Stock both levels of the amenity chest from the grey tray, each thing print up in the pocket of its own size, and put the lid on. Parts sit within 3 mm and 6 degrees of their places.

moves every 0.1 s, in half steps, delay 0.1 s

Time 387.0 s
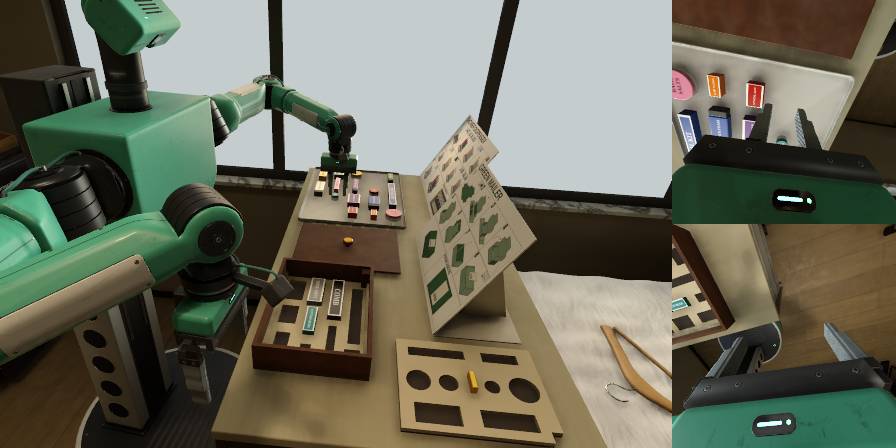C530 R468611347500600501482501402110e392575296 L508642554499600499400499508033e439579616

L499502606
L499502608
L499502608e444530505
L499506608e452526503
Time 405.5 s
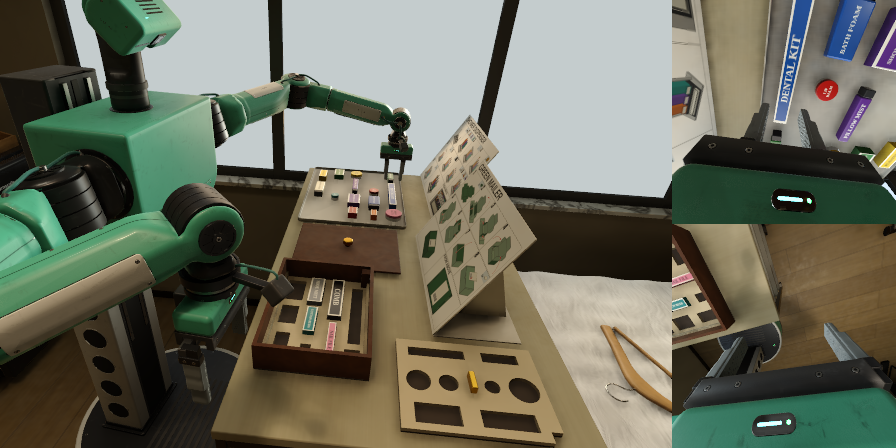C530 R468611347500600500482500402110e392576296 L559647597499600500400499508042e468573604

hold
hold
L498498482
L495498464
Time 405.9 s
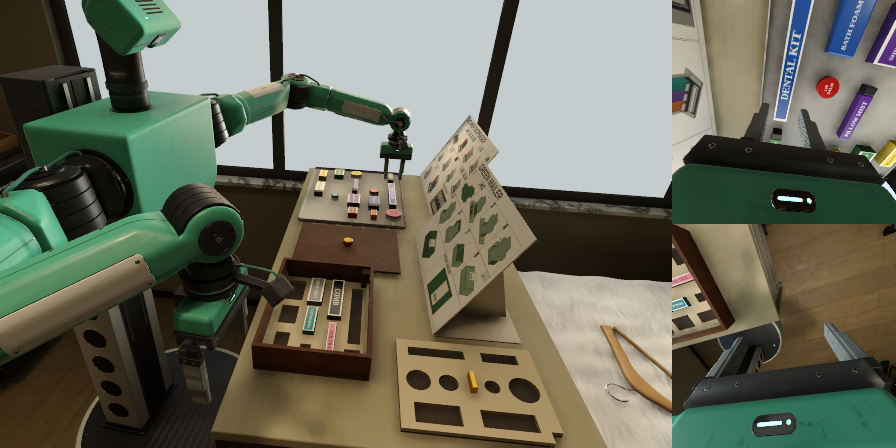C530 R468611347500600500482500402110e392576296 L559647596499600500400499508042e468573604

L495496450
L495496448
L495496456e508492494
L495498470e504494496
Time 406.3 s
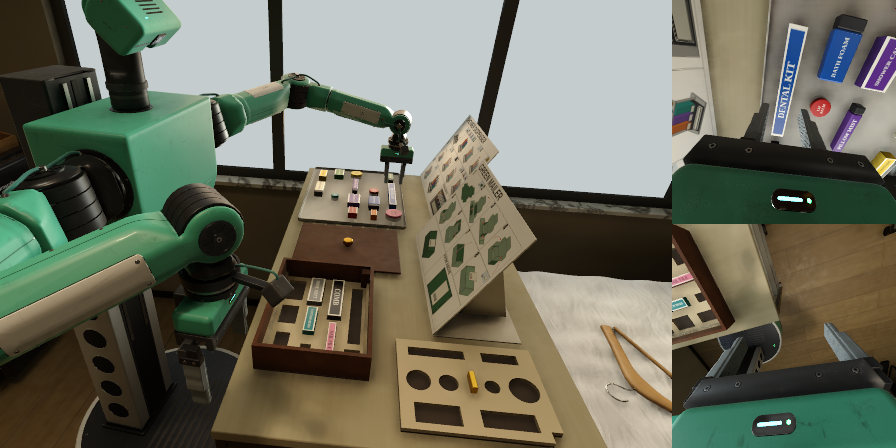C530 R468611347500600500482500402110e392576296 L558647586499600500400499508042e468572604

L496498486e502498498
Le502498498
hold
hold
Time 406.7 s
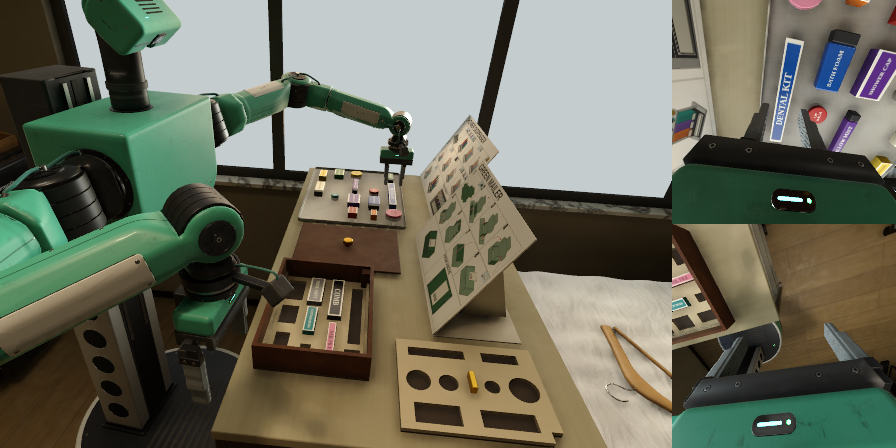C530 R468611347500600500482500402110e392576296 L558647585499600500400499508042e468572604

hold
hold
L500498514
L501498530
L501498540
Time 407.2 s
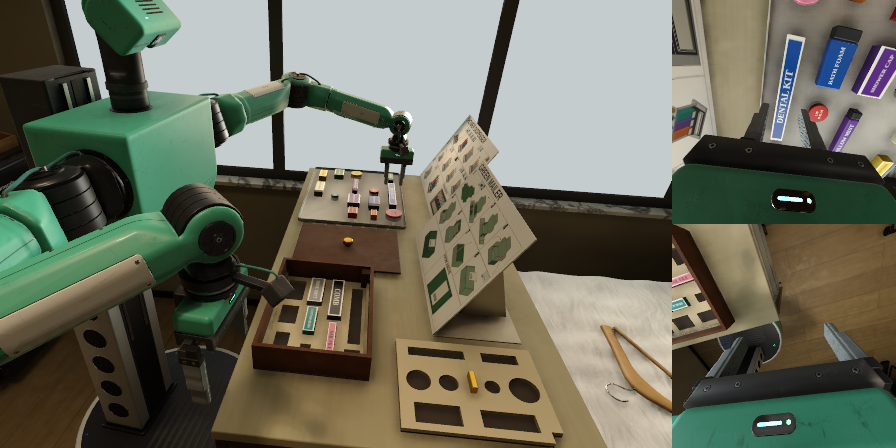C530 R468611347500600500482500402110e392576296 L558647588499600500400499508042e468572604

L501498542
L501498534
L501498524
L500498512
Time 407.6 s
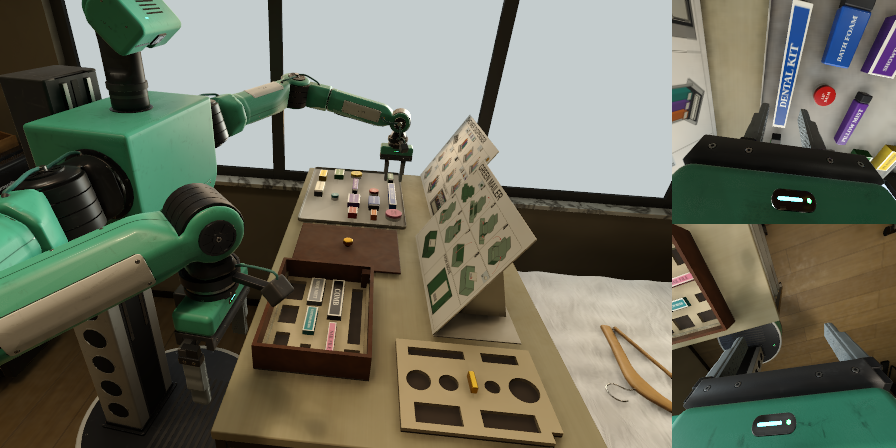C530 R468611347500600500482500402110e392576296 L559647595499600500400499508042e468573604

hold
hold
hold
L496504480
L495510460
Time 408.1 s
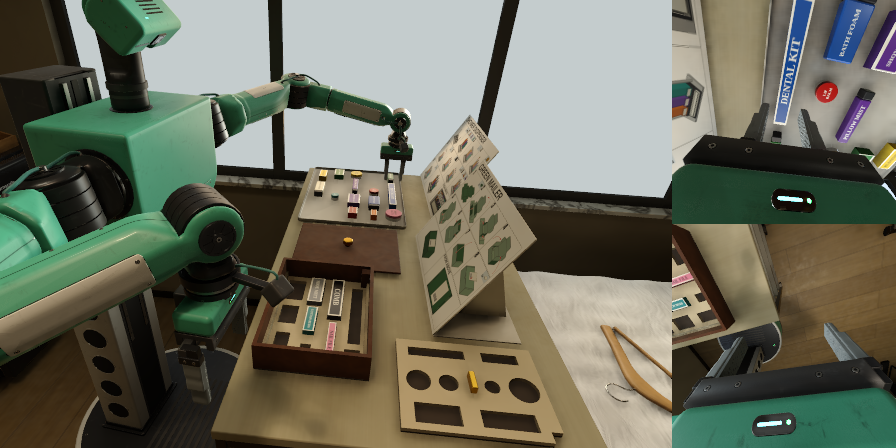C530 R468611347500600500482500402110e392576296 L559648594499600500400499508042e468573604

L495520454
L495530458
L495540470
L498540482e512506492
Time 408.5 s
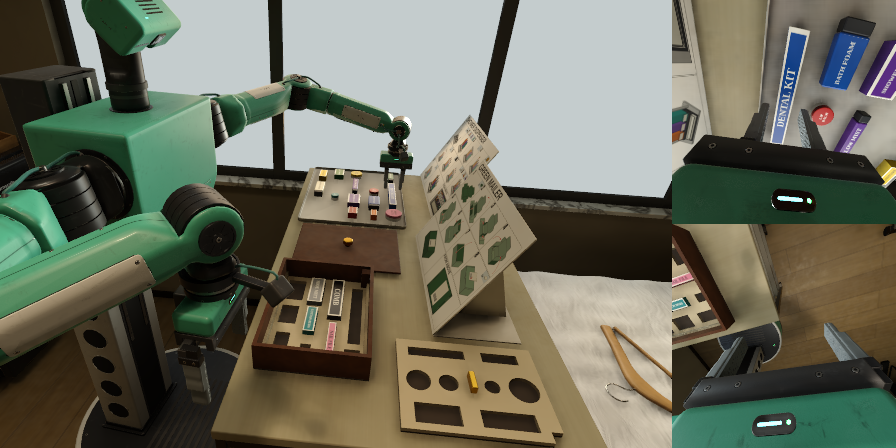C530 R468611347500600500482500402110e392576296 L558653586499600500400499508042e469574603

L498524492e506498494
L498504496
hold
hold
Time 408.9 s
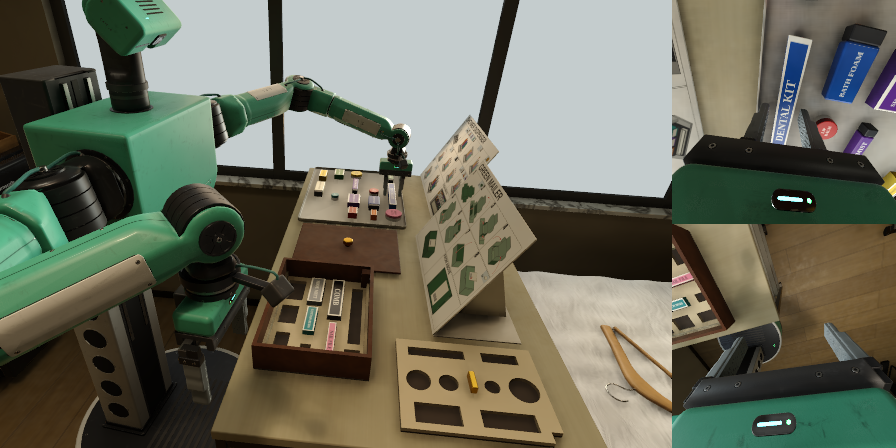C530 R468611347500600500482500402110e392576296 L558657584499600500400499508042e471574602

L498496500498500498477
L498498500
L498498500500500500500
hold
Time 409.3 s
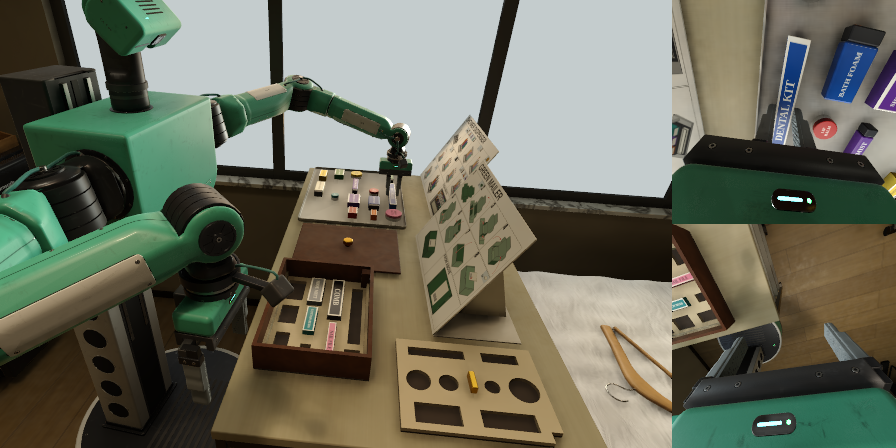C530 R468611347500600500482500402110e392576296 L558657585500600499400500508023e470574603

hold
L498500500500500500494
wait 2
L498474500
L496448494
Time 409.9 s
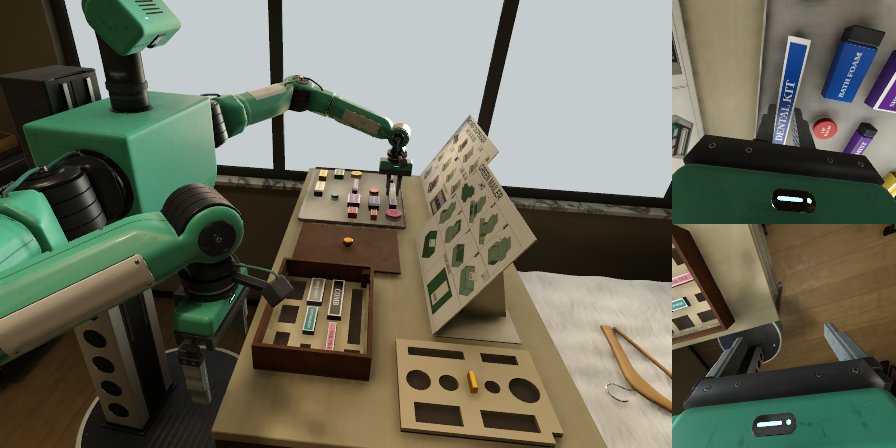C530 R468611347500600500482500402110e392576296 L558657585499600499400499508022e470574603

L487432464500500498500
L478438432500500496500
L476452409
L474470397500500498500e506482494
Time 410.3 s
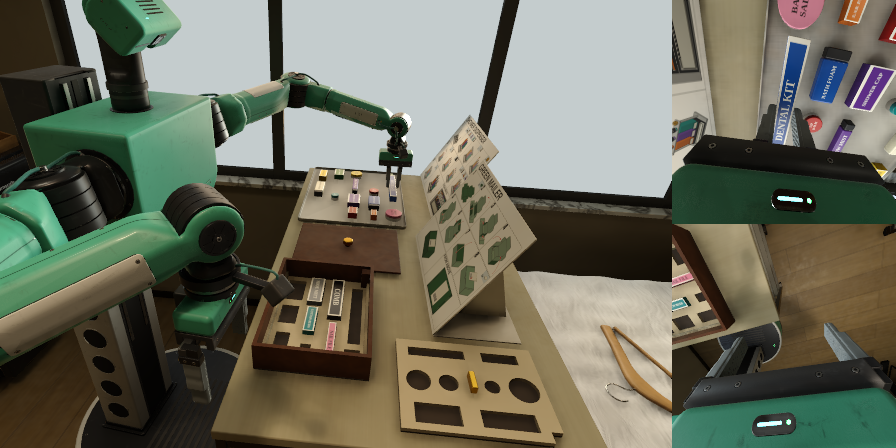C530 R468611347500600500482500402110e392576296 L555644575502600499400502508022e467571604

L471484393500500496500
L471488393
L471492393498500496500
L471492393
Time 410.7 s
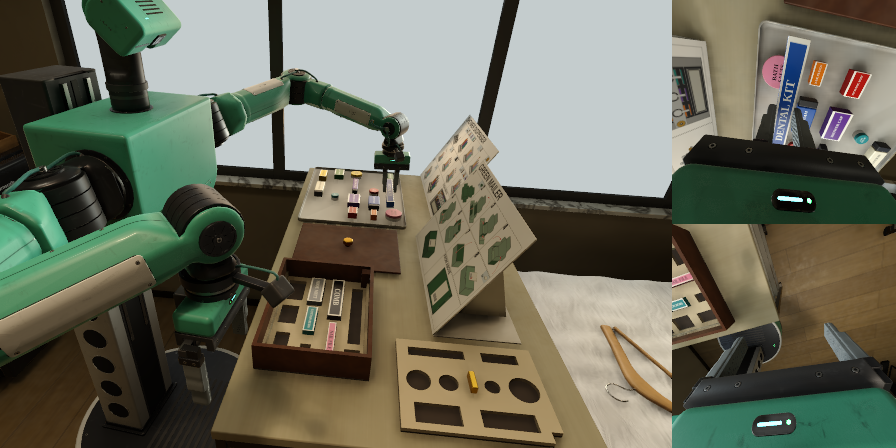C530 R468611347500600500482500402110e392576296 L550641552504600500400504508022e471568602

L471494391500500496500e537484471
L471494393e543482465
L471492393498502496500e543484463
L471492395498502496500e545484459
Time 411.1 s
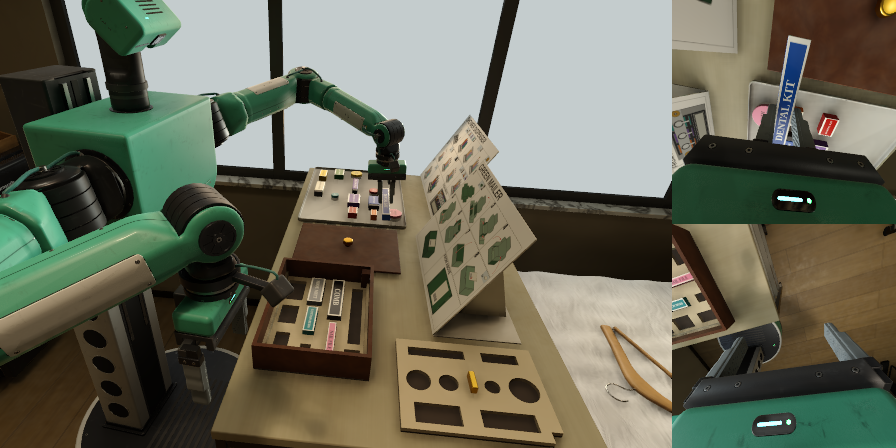C530 R468611347500600500482500402110e392575296 L544640529506600500401506508022e479565595

L471492395500500496500e549484453
L471494393500500496500e555482441
L471494393498500496500e553484439
L471492393498500496500e552482433
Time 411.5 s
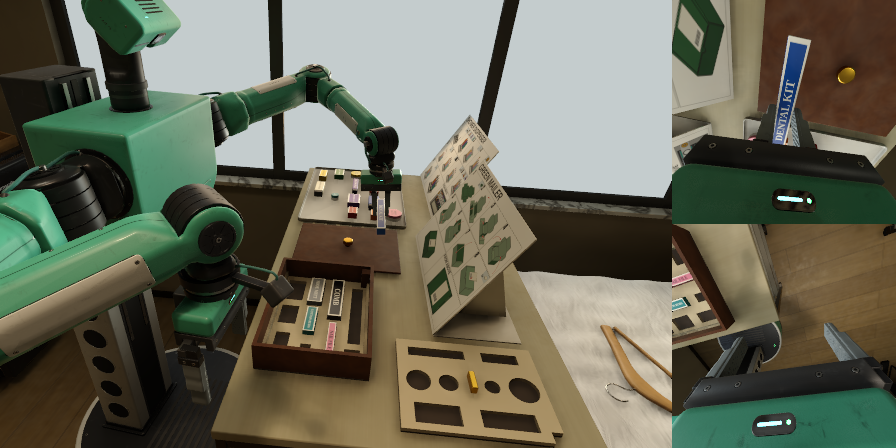C530 R468611347500600500482500402110e392576296 L538639505509600499401509508022e490561584

L471492395e552484427
L471492395500500496500e552486419
L471492393e550488415
L471492393498502496500e546488409
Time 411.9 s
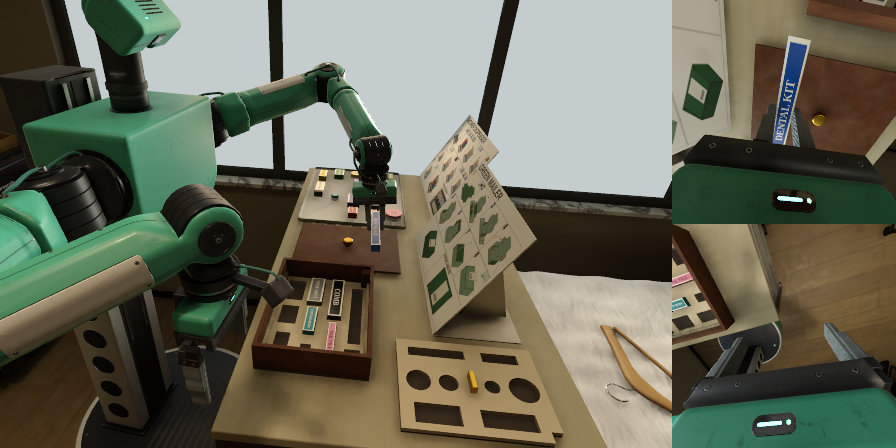C530 R468611347500600500482500402110e392576296 L532637482512599499401512508022e501558567

L471494395498502496500e540488409
L471494395498500494500e536488405
L471492395
L471492395500500496500
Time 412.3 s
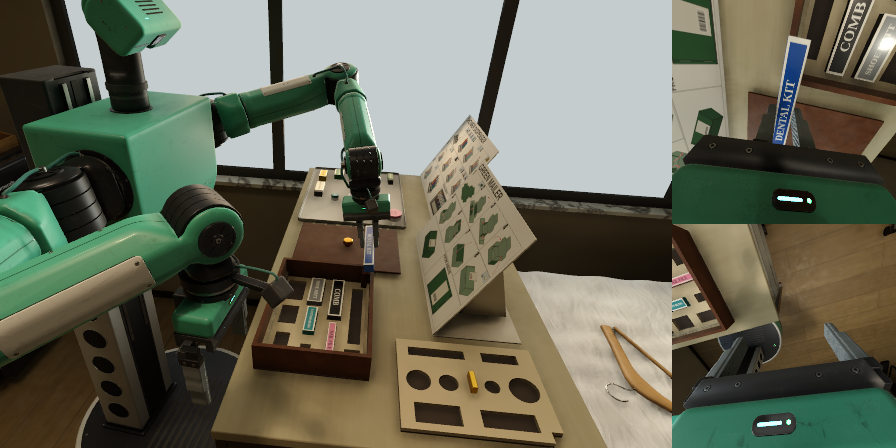C530 R468611347500600500482500402110e392576296 L526636459515599499401515508022e508555546

L471496395500500496500
L474498397498500496500
L476502407498502496500e510500406
L478504422498502496500
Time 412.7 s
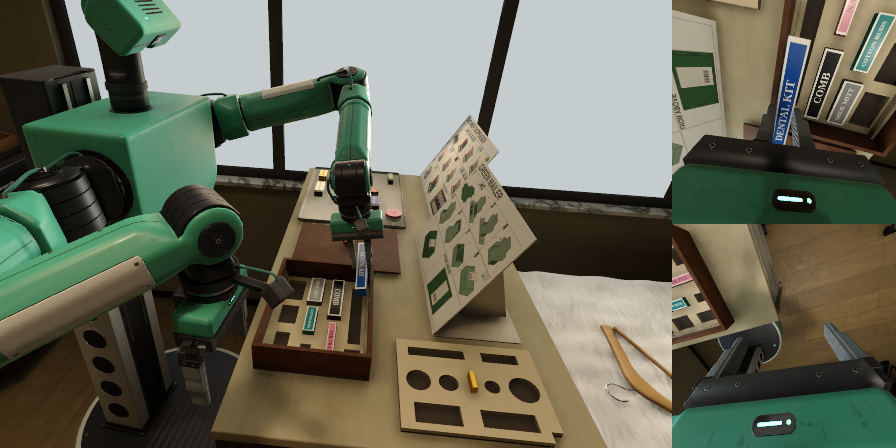C530 R468611347500600501482501402110e392576296 L520636436517599498402517508022e512555524

L485510448498500496500
L491512470
L496510488
L498502498
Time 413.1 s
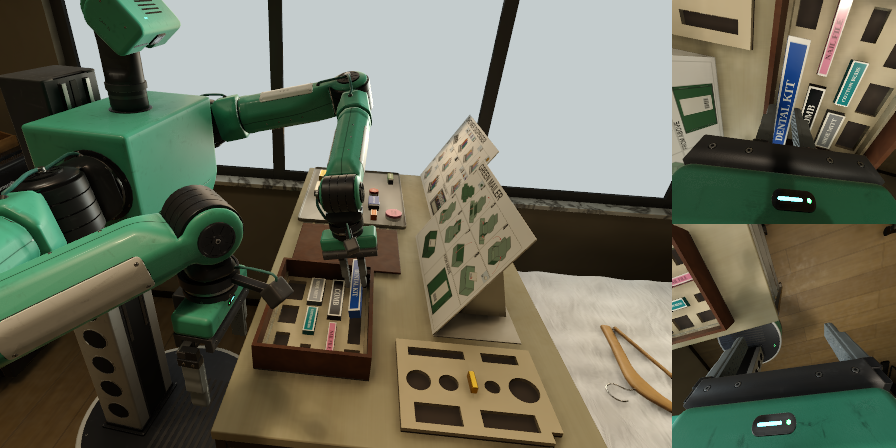C530 R468611347500600501482501402110e393575296 L518638425519598498402519508022e512556516

hold
hold
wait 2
L498498504
L498498506
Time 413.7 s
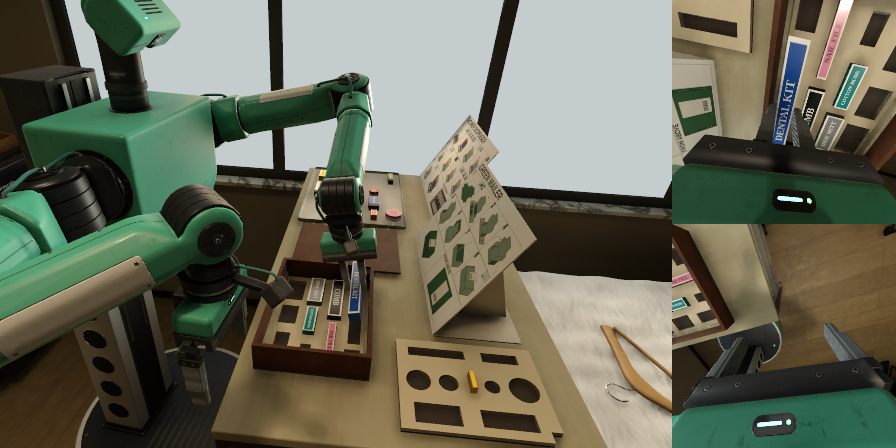C530 R468611347500600501482501402110e392575296 L518639425519598498402519509022e512556516

hold
hold
hold
L500524500
